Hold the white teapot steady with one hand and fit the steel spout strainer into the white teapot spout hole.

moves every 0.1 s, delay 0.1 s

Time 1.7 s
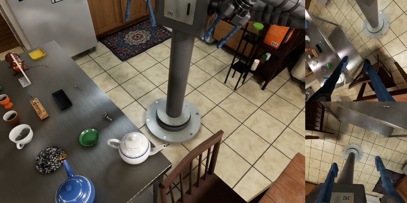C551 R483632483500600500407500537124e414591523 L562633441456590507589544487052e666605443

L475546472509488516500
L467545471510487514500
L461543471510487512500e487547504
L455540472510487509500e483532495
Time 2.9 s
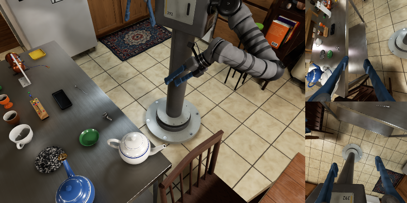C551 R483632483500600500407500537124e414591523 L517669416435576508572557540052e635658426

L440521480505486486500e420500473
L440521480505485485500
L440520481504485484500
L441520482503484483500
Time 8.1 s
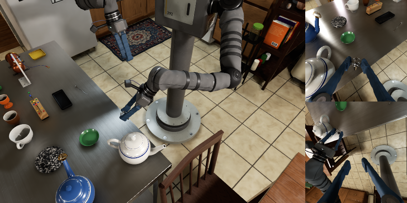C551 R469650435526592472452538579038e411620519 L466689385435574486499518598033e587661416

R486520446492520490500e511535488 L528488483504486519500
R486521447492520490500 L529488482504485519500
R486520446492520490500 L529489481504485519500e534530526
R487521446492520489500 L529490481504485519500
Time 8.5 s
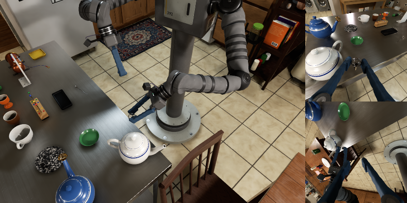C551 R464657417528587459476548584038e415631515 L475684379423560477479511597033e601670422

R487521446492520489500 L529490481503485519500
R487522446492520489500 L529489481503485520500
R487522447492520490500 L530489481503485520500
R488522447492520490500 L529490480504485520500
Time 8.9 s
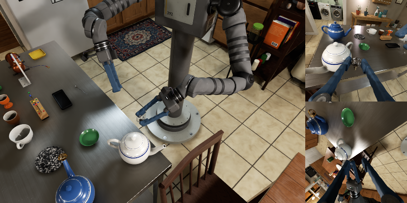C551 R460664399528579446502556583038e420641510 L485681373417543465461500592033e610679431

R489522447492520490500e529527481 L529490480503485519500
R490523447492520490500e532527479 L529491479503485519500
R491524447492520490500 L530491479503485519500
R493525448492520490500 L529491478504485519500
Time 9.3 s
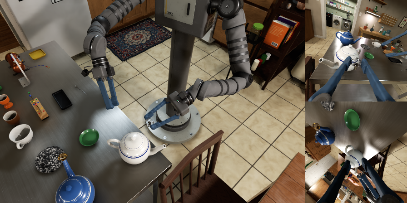C551 R456672381523572434527560575038e429649503 L495677366416526452448486584033e615688442

R495526449492520490500 L529492478504485519500
R498524457494517491500 L529492477504485519500
R499519467495514493500 L528494478503486518500
R500511480496509496500 L520496484502489513500
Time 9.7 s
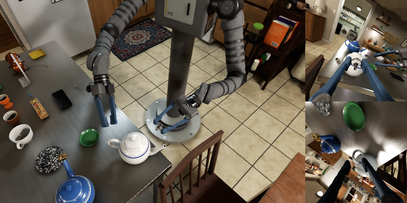C551 R454681365516564425549561563038e442654496 L505674359421511440440469574033e612696453

hold
hold
R501499499
L500499500
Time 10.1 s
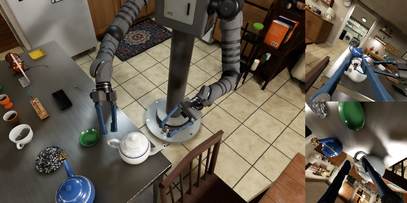C551 R453684360513561422556561557038e446656493 L510673355426503432437461567033e608700459

hold
hold
hold
R502508489 L508499492501496505500
R503516479 L516499483502493510500
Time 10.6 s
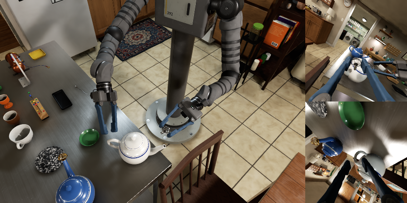C551 R454684360512561422556561556038e446656493 L510673355426503432437461567033e608700459

R504520473 L521500474503489514500
R503518477500501500492 L520501471503488515500
R502512486 L513502474503489514500
L507503477502491511500
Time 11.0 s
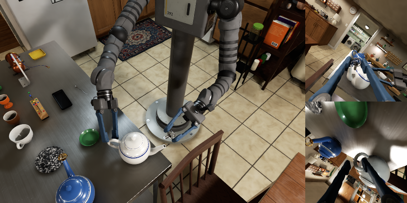C551 R455689352513561422556561556038e456650485 L516673347435495425437449558033e600703463

R500502498500500501500 L503503485501494507500
hold
hold
R500500500500500500484
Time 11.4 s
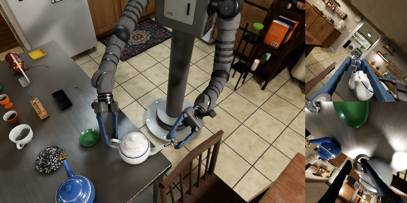C551 R455690351512561422556561556030e457650485 L517674342440491420437444554033e595704464

R500500500
hold
hold
R500500500500500500492
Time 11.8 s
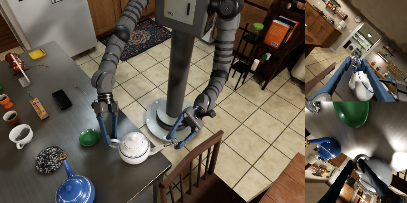C551 R455690351512561422556561556016e457650485 L517674342440491420437443553033e594704464

R500500500500500500492
R499501500500500500494
R499501500500500500495
R499501500500500500495
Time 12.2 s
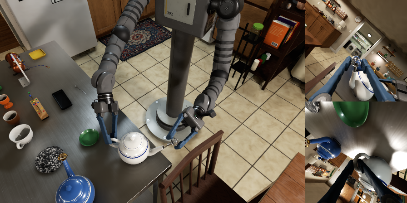C551 R455690351512561422556561556009e457650485 L517674342440491420437444554033e594704464

R499501500500500501495
hold
hold
hold
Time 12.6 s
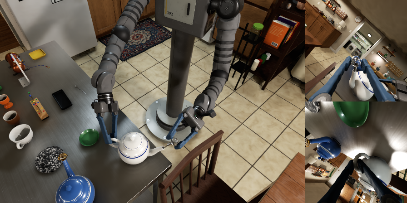C551 R455690351512562422556561557009e457650485 L518674342440491420437444554033e594704464

L496500497501501499500
L493501494502502498500
L491502493502502497500
L491504495
L493505498
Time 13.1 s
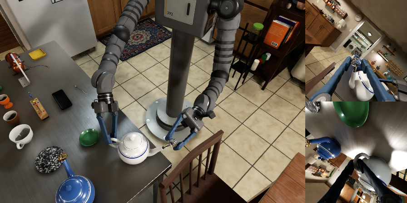C551 R455690351512562422556561557009e457650485 L516674340439493421437444554033e594703462

L494505499
L496505500
R500500499 L496505500
L496505501
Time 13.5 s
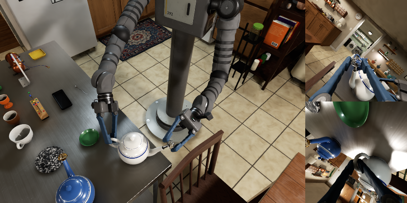C551 R455690351512561422556561557009e457650485 L514676340439494421437444554033e593703461

L496505501
hold
hold
hold
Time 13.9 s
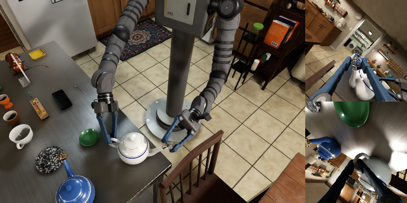C551 R455690351512562422556561557009e457649484 L513677340439494421437444554033e592703462

hold
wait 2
L498501500
L497503500
L496505501
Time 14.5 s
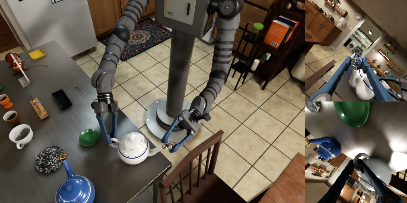C551 R455690351512562422556561557009e457649484 L512677340439494421436444554033e592703462

L496505501
L496505501
R500501500 L495506502
L495506502
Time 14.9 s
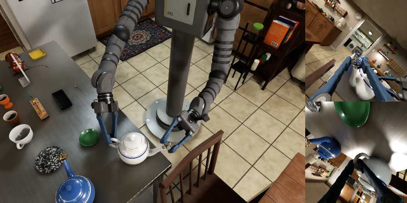C551 R455690351512561422555561557009e457649484 L511679340439494421436444554033e591703462

L495506502
L495506501
L495507502
L495507502
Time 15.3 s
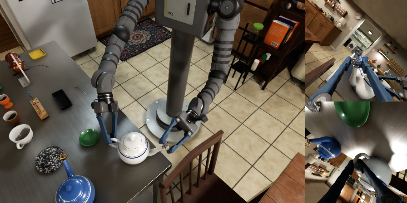C551 R455690351512561422555561557008e457650485 L510680341439493421437444554033e591703462

L496506501
hold
R500501499500501499500
hold
L499502501
hold
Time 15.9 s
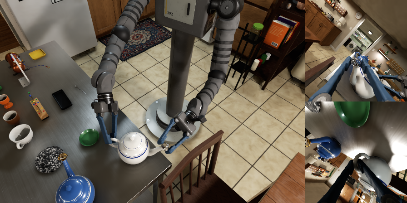C551 R455690351512561422555561557008e457650485 L509681341439494421437444554033e590703463

hold
L498503501
L497504501
hold
L497505501
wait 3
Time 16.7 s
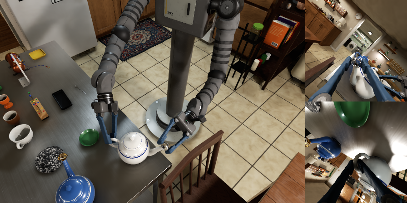C551 R455690351512561422555561557008e457649484 L509682341439493421437444554033e590703463

L499502501
L501500500
hold
hold
hold
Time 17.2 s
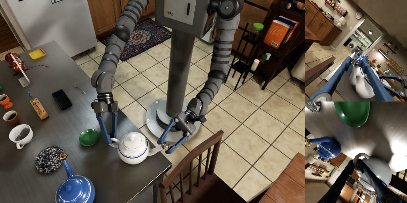C551 R455690351512561422555561557008e457649485 L509681341439494421437444554033e590703463

R500501500
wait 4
L500500500500500500523
hold
hold
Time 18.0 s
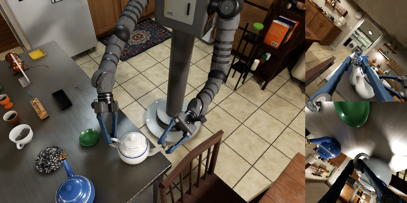C551 R455690351512561422555561557008e457650485 L509682341439494421437444554033e590703463

hold
hold
R500500499 L500500500
R500500499500500500527
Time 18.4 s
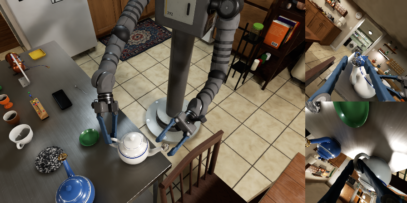C551 R455690351512562422556561557008e457650485 L509681341439494421437444554056e590703463

hold
hold
hold
hold
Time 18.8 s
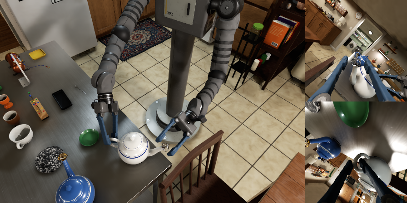C551 R455690351512562422555561557033e457649484 L509681341439494421437444554056e590703463

hold
R499499501 L501500502
R498494507 L508500510
R497486516 L516499520
R496476525 L526494532e514511533
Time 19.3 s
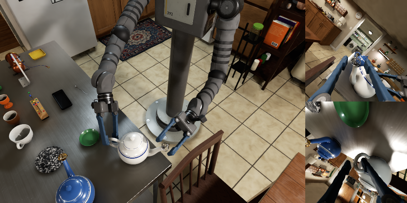C551 R455690351512562422556561557036e456650485 L510681342439494421437444554056e591703463

R495468531499500500500 L531488540e513512541
R495463533e460503528 L531481539
R495460531 L525478533500500500500
R496462527 L516482521
